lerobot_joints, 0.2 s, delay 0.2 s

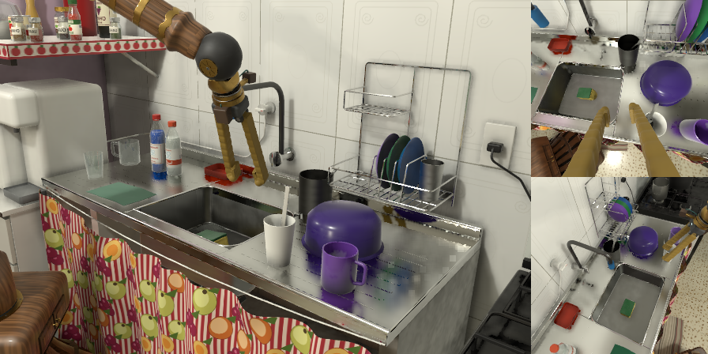R joints 14 10 110 29 57 -91, 731 -45 343, 20 37 -91, 87 -49 -1, 50. Camera 675 -1177 719, 8 94 -32, 100 -9 1
{"j1.pos": 14.2, "j2.pos": 10.1, "j3.pos": 110.3, "j4.pos": 29.4, "j5.pos": 57.1, "j6.pos": -90.7, "grip.pos": 35}

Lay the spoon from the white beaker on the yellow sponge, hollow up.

{"j1.pos": 19.8, "j2.pos": 16.9, "j3.pos": 100.6, "j4.pos": 34.0, "j5.pos": 65.7, "j6.pos": -100.7, "grip.pos": 35}
